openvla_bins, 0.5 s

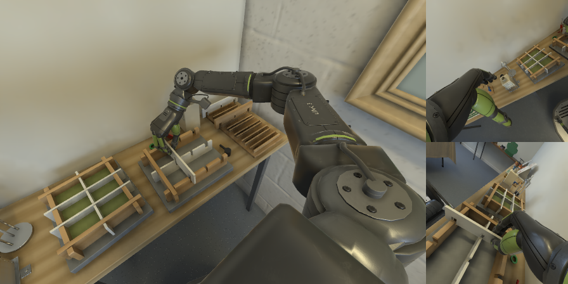R -142 24 632, 0 78 62, -75 42 -52, 2, tips 15 36 124, 23 53 125, 6 52 124, -10 43 56, -22 42 51. L -346 168 68, 0 68 73, 66 55 -51, 96, tips 15 12 123, 21 -106 124, 4 -106 125, -13 -107 122, -28 -104 102. Base. Head -41 47. Camera 1340, 0 -68 -73

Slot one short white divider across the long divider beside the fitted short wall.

128 139 140 128 129 128 0 128 128 128 128 128 128 128 128 128 128 128 128 128 128 128 128 128 128 128 128 128 255 128 128 128 128 128 128 128 128 128 128 128 128 128 128 128 128 128 128 128 128
